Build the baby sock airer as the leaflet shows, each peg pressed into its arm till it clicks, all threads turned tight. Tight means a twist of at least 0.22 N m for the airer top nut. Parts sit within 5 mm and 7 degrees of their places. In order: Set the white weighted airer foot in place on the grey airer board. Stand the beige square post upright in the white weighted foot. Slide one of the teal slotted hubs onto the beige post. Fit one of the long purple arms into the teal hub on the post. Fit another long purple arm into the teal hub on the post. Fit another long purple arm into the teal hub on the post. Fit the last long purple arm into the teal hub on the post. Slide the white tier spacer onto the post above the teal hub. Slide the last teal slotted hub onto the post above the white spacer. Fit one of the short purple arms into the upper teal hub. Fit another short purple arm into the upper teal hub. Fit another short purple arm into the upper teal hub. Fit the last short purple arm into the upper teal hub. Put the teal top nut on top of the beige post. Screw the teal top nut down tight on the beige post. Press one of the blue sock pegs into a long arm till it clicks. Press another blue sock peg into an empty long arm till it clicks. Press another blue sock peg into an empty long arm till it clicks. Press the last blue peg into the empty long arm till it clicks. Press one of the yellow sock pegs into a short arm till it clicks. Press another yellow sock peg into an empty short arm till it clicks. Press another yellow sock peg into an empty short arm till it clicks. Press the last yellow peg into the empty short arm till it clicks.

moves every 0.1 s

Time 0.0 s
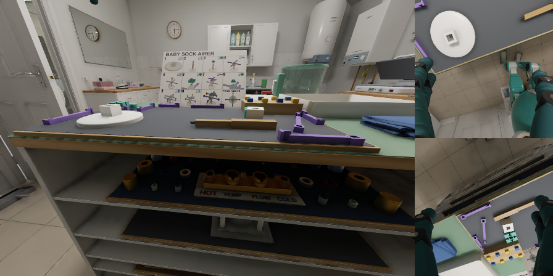C523 R528459290499600500414499551126t500425646i512574647m488574647e587414246 L452455338501600500586499450126t500575645i512426647m488426647e399413287 E531522

hold
R499496499e502506505 L500496499
R499486498501500499500e502511512 L499487498501500499500e496493500
R499477498502500499500e499508512 L499477498e496484498
R498472499e496502509 L498472498501500499500e499475495
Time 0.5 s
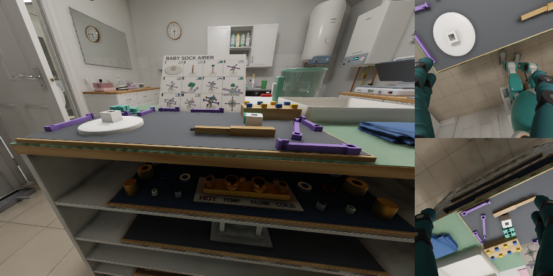C523 R527457289500600502414499551126t500425646i512574647m488574647e587423249 L451454336502600501586499450126t500575645i512426647m488426647e398416286 E531522

R499473499e492499506 L499472498501500500500e503469491
R500478500500500500500e492498502 L500477500e506468490
R501486501e492500500 L501486502499500501500e509469491
R502497503498500501500e493506500 L502497504498500501500e510473494
R502504504e496511502 L502504504
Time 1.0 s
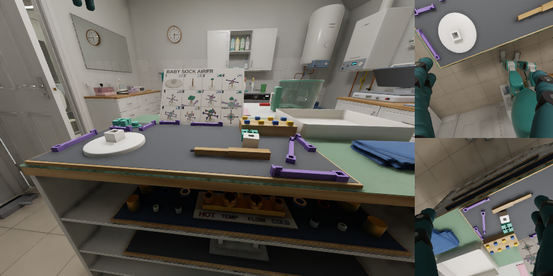C523 R527464288499600501414499551126t500425646i512574647m488574647e582438249 L451460336501600500586500450126t500575645i512426647m488426647e401414281 E531522

hold
hold
hold
R499498499
E491499
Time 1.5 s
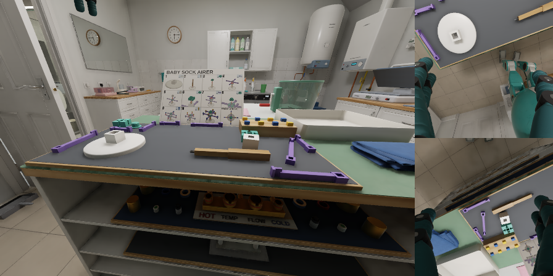C523 R527465289499600500414499551126t500425646i512574647m488574647e581440250 L451461336501600500586499450126t500575645i512426647m488426647e401413281 E531522

L500500500 E468498
E436495
E410493
E400492
E412493
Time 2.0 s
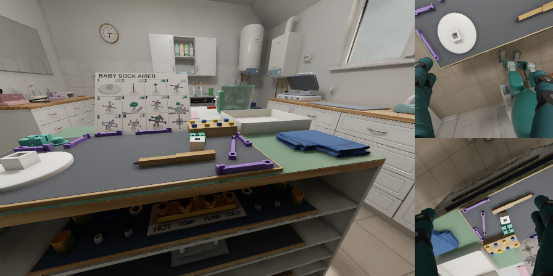C521 R502465294499600500401499515126t500425646i512574647m488574647e567441278 L414462309501600501599499486126t500575645i512426647m488426647e388414240 E509521

E441496
hold
hold
hold
hold
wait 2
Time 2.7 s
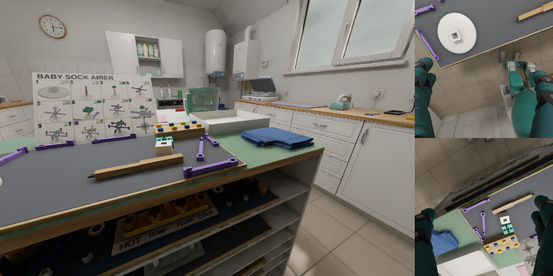C521 R492466293499600500400499500126t500425646i512574647m488574647e559441287 L403462295501600501600499501126t500575645i512426647m488426647e388414222 E500520

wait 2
L498499499500499500500
L495498498501497500500
L492498498501494500500
L489497497502493499500
L487497496502492499500
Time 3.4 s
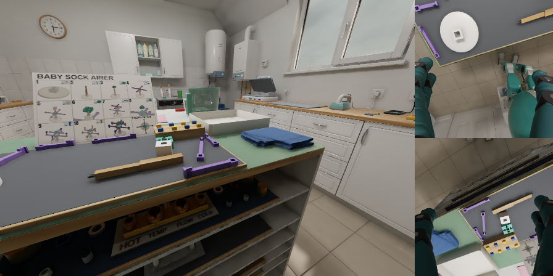C521 R492466293499600500400499500126t500425646i512574647m488574647e559441287 L399461294501600503600499508126t500575645i512426647m488426647e386416220 E500520

L486497495502490499500
L484498494502488498500e492506489
L482498494503487498500e491507488
L482499494503486498500e489510488
L482501494503485497500e488511489
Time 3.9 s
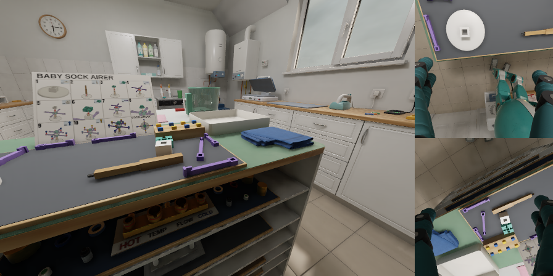C521 R492465293499600500400499500126t500425646i512574647m488574647e559441288 L390460291504600508595494530126t500575645i512426647m488426647e381419214 E500520

L481504494502484496500e487513490
L482505494502484496500e486515491
L484507496501484495500e486517493
L486509498500483494500e486519496
L488511500500483494500e487520498
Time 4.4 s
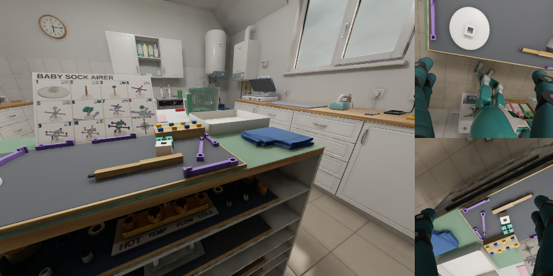C521 R492465293499600500400499500126t500425646i512574647m488574647e559441288 L381463289510599513580484557126t500575645i512426647m488426647e373428210 E500520

L491513502500484495500e487521501
L494515504499485495500e488521505
L498514506498485494500e489521508
L503515509497486494500e491521512
L506514513497487496500e493519515
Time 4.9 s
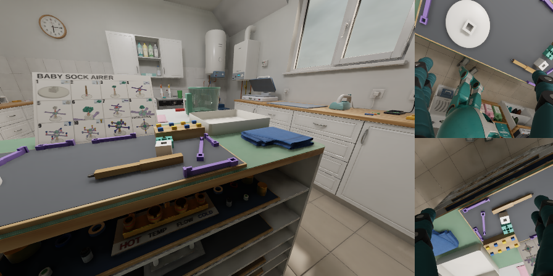C521 R492465293499600500400499500126t500425646i512574647m488574647e559441288 L379470292517597515558478578126t500575645i512426647m488426647e367439213 E500520

L510513515497487497500e494518518
L513511515497488497500e496515519
L515507514497490497500e499509520
L515507512495490497500e501506519
L515502510495491498500e502504518
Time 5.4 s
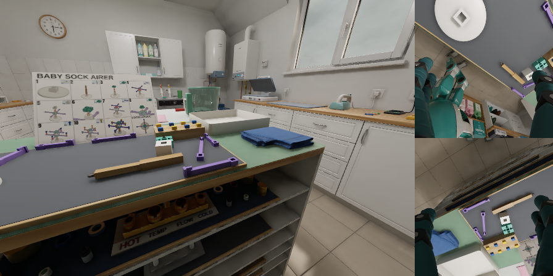C521 R492465293499600500400499500126t500425646i512574647m488574647e559441288 L385476299520597512541481589126t500575645i512426647m488426647e365446224 E500520

L516501509494492499500e504501519
L516500509495492500500e505498519
L516497509495492501500e507495518
L515496507495492502500e507494516
L515495506496492503500e507494515
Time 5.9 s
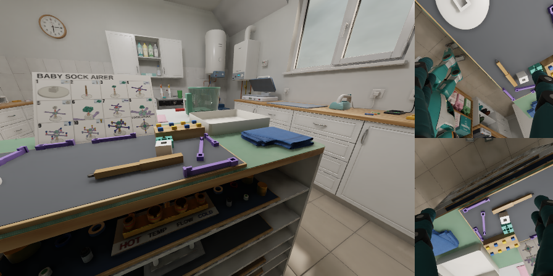C521 R492465293499600500400499500126t500425646i512574647m488574647e559441288 L394475304518598504524491597126t500575645i512426647m488426647e368445234 E500520

L514494506497493504500e508492513
Re501498498 L513493505497493504500e508489512
Re500500500 L512492504498493504500e508488510
L510494504498494505500e509491510
L509491503499494505500e508490507
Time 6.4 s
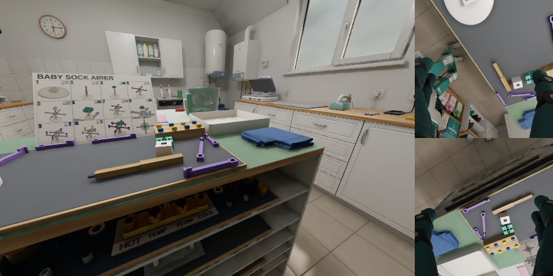C521 R492466293499600500400499500126t500425646i512574647m488574647e559441288 L401472307510600501512498599126t500575645i512426647m488426647e372440240 E500520

L508491502499494504500e507490505
L506491501499495504500e507490505
L505492501499496504500e507490505
L504494501500496503500e505493504
L503495501500496502500e504494502
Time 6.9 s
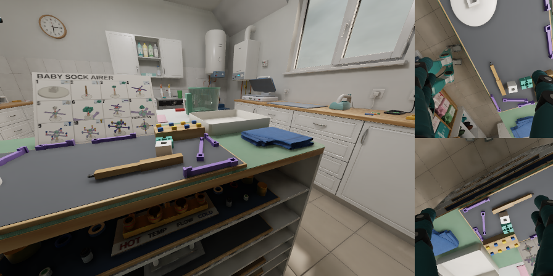C521 R492465293499600500400499500126t500425646i512574647m488574647e559441288 L404467307502600500502500600126t500575645i512426647m488426647e376435243 E500520

L503497501500497502500e504494502
L502497500
L501498500500499501500
hold
L500500500
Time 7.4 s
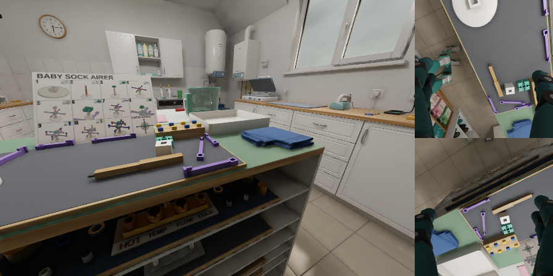C521 R492465293499600500400499500126t500425646i512574647m488574647e559441288 L405466308500600500499500600126t500575645i512426647m488426647e377433243 E500520

hold
hold
R513500502500495500500e515494498
R527500504500488500500e532488494
R540500506500483500500e544486490
R548500507500479500500e550486485
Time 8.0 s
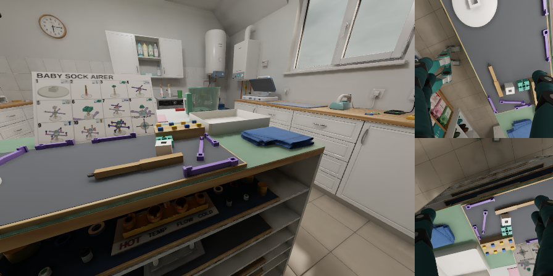C521 R502465295499600500401499484126t500425646i512574647m488574647e571436285 L405465308500600500499500600126t500575645i512426647m488426647e377433243 E500520

R552501508499477500500e551487481
R552499508500477499500e549486476
R552500508500477499500e545487474
R552500508500477500500e542494475
R552501508499477500500e538499476
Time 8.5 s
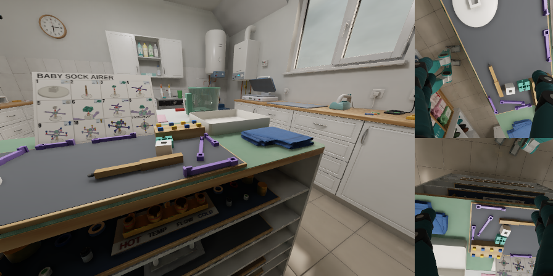C521 R534465300499600500419499441126t500425646i512574647m488574647e597431273 L405466308500600500499500600126t500575645i512426647m488426647e377433243 E500520

R552500508500477499500e535502476
R552500507500477499500e532507478
R552501507500477499500e530512480
R552499508500477499500e527509478
R552500508499477499500e523503476
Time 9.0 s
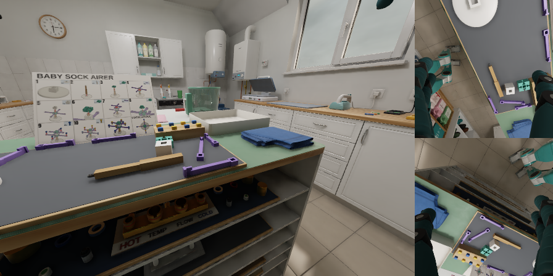C521 R559466303499600500448500415126t500425646i512574647m488574647e614435261 L405466308500600500499500600126t500575645i512426647m488426647e377433243 E500520

R551500508500476500500e520503477
R551501508500476500500e518507481
R550500508500478499500
R548501507500479499500
R540499506500482499500
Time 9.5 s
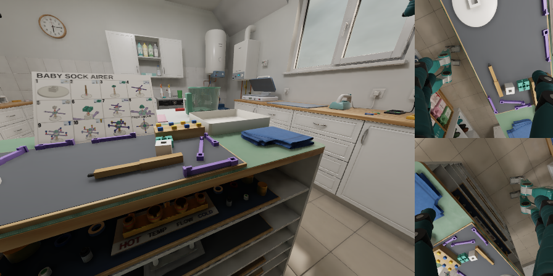C521 R589466308499600500491499400126t500425646i512574647m488574647e624438251 L405465308500600500499500600126t500575645i512426647m488426647e377433243 E500520

R531500504500486499500
R517500503500492499500
hold
hold
R499500500501500500500
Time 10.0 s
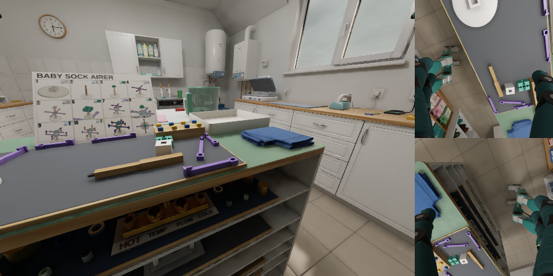C521 R595466309500600499501499400126t500425646i512574647m488574647e625439249 L405466308500600500499500600126t500575645i512426647m488426647e377433243 E500520

hold
R500500499500500500500
B501500501
B505504508
B512511522
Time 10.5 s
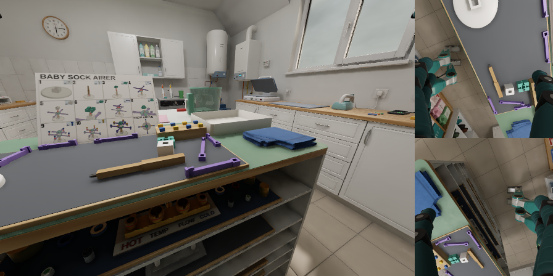C521 R595466309500600500501500400126t500425646i512574647m488574647e626439248 L405465307500600500499500600126t500575645i512426647m488426647e377433244 E500520

B521519538
B529526551
B534531560
B537534566
B537535568
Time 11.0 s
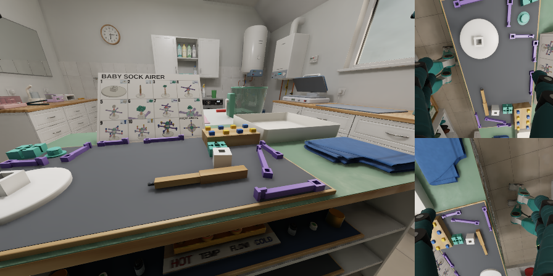C521 R595466309500600500501500400126t500425646i512574647m488574647e628439243 L405466308500600500499500600126t500575645i512426647m488426647e379433244 E500520

B536534566
B533530559
B527525549
B520518536
B512510522
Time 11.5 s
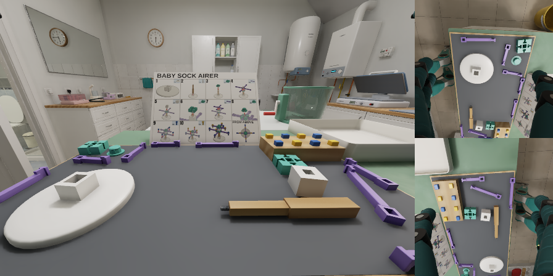C521 R595466309500600499501499400126t500425646i512574647m488574647e627439247 L405466308500600500499500600126t500575645i512426647m488426647e378433243 E500520

hold
hold
hold
hold
hold
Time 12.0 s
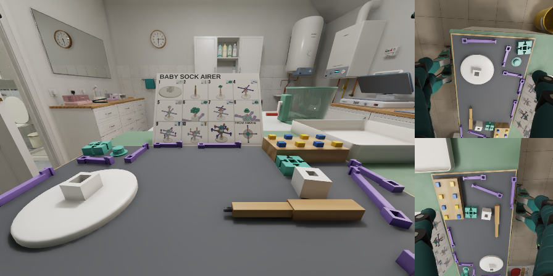C521 R595466309500600500501500400126t500425646i512574647m488574647e625439249 L405466308500600500499500600126t500575645i512426647m488426647e377433243 E500520

hold
hold
hold
L507510499t500493500i500507500m500507500
L514522498500501500500t500488500i500512500m500512500
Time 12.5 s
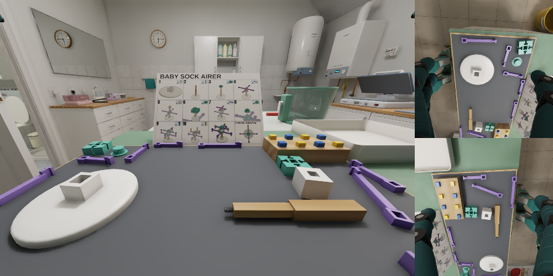C521 R595466309500600500501500400126t500425646i512574647m488574647e625439249 L407469307500600500499500600123t500571646i512431647m488431647e376433243 E500520

L521532496500502500500t500489500i500511500m500511500
L526538495500502500500t500491500i500511500m500511500
L529542495500502499500t500493500i500511500m500511500
L529542495500502499500t500494500i500511500m500511500
L528542495500502499500t500494500i500511500m500511500
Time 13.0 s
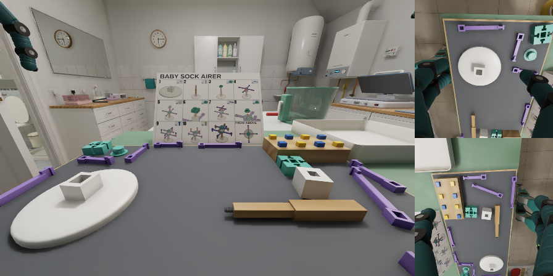C521 R595466309500600500501500400126t500425646i512574647m488574647e625439249 L421490305500600500503500600092t500557646i512448647m488448647e376438245 E500520

L528542495500503500500t500494500i500511500m500511500e504505512
L529542495500503500500t500493500i500511500m500511500e507504515
L529541495t500492500i500511500m500511500
L528542494500502499500t500491500i500505500m500505500
L527541494500503499500t500491500i500504500m500504500
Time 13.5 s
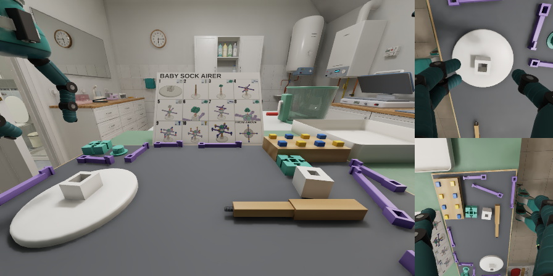C521 R595465309500600500501500400126t500425646i512574647m488574647e625439249 L437513302500600500507500600067t500546646i512462647m488462647e379441254 E500520

L525538495t500491500
L521533497t500501499i500503499m500503499
L513527498500501499500t500493499i500509499m500509499
L506520498t500498500i500501500m500501500
L502511499t500490499i500505500m500505500
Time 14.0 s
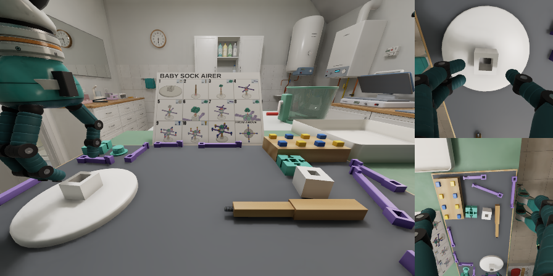C521 R595465309500600500501500400126t500425646i512574647m488574647e625439249 L445528301501600500509500600054t500538646i512467646m488467646e384448263 E500520

Lt500499500i500496500m500496500
hold
Li500496500m500496500
L499502500
L499512501501500500500
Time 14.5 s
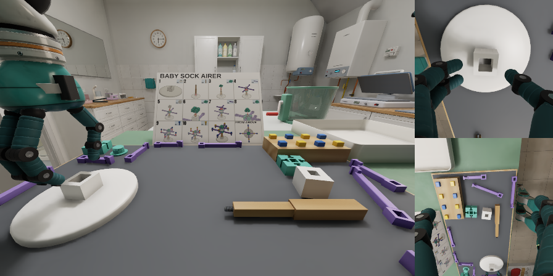C521 R595465309500600500501500400126t500425646i512574647m488574647e625439249 L445529301501600500509500600056t500537645i512464646m488464646e384448263 E500520

L499523502
L500526502e503509506
L500521501e504506505
L500511500
hold
